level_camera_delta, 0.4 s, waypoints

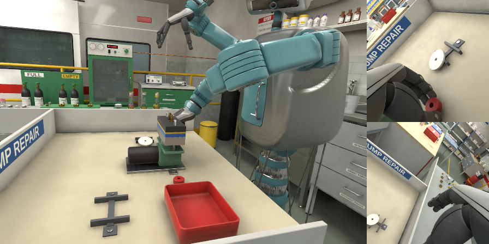R -36 -85 869, 0 100 0, -99 0 -12, 96, tips 15 -12 123, 21 106 124, 4 106 125. L -22 266 738, 0 100 0, 96 0 28, 20, tips 15 -29 124, 24 -64 125, 6 -64 125. Base. Camera 284, 2 24 97, 100 -6 0

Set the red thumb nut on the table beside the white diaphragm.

R500500500 L500499500500500500502t500501500i500498500m500499500 B500500500
